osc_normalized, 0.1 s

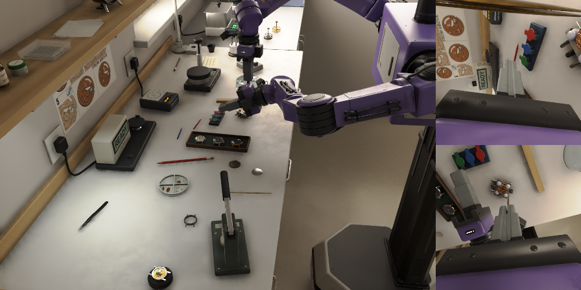R 546 -78 1045, 0 0 -100, -23 -97 0, 2. L 625 -3 963, 92 -5 -39, -38 14 -92, 0. Base. Camera 446 1188 1674, 14 -80 -58, -99 -14 -4

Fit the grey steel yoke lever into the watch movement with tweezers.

[0.005, -0.005, -0.004, 0.000, 0.000, 0.075, 1.00, 0.000, 0.000, 0.000, 0.000, 0.000, 0.000, 1.00, 0.000, 0.000, 0.000]
